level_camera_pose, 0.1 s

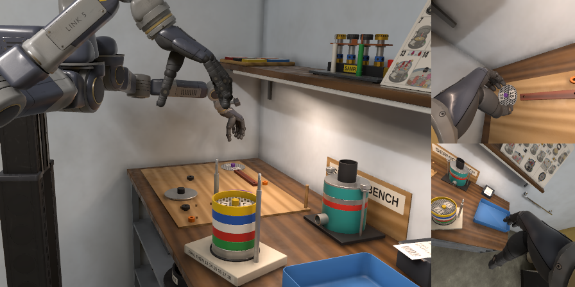R -40 115 809, 0 100 0, 100 0 9, 96, tips 15 -12 123, 21 106 124, 4 106 125, -13 107 122, -28 104 102. L 90 416 1827, 0 100 -1, -72 0 -70, 50, tips 15 -14 124, 21 -79 125, 4 -79 125, -13 -80 121, -28 -82 110. Base. Camera 589, 0 24 97, 100 -2 0
R490529452500600500600500509096t500500500i500500500m500500500r500500500l500500500 L523604707500600499428500430050t500500500i500500500m500500500r500500500l500500500 B500500500

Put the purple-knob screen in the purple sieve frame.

L522603709500600500429500429050l500501500
